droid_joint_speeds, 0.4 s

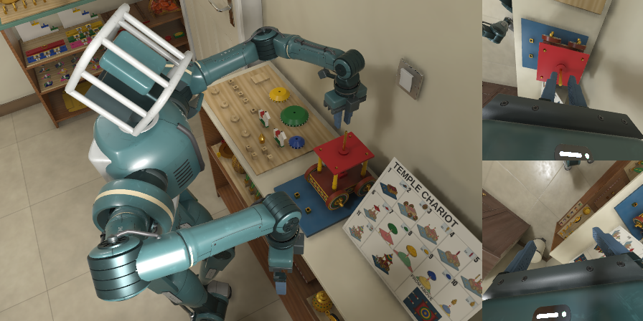R joints -22 135 28 113 -52 74 -143, 392 -277 345, 0 0 -100, 0 100 0, 110. L joints 97 36 -83 78 93 -102 -15, 541 210 310, 0 1 -100, 84 54 0, 22. Torso joints 445. Base. Camera 432 -731 1238, -14 64 -76, 99 11 -9

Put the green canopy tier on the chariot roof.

[0.00, 0.00, 0.00, 0.00, 0.00, 0.00, 0.00, 0.00, -0.24, 0.69, 0.02, 0.58, -0.10, 0.16, -0.09, 0.44, 0.000, 0.000, 0.000, 0.000]
